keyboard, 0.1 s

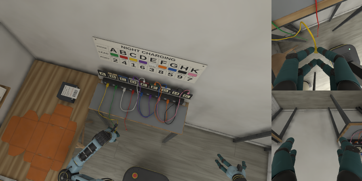R 508 1171 0, 16 82 55, -96 0 28, 112, tips 19 -66 131, 19 66 131, -19 66 131, -19 -66 131. L -152 1379 180, 17 96 24, 79 1 -61, 5, tips 19 8 130, 19 -13 131, -19 -5 130, -19 5 130. Base. Camera 2227, 0 94 33, 100 0 0

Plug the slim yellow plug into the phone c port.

L> d4 r19 w11 i3 q2 l2 x5
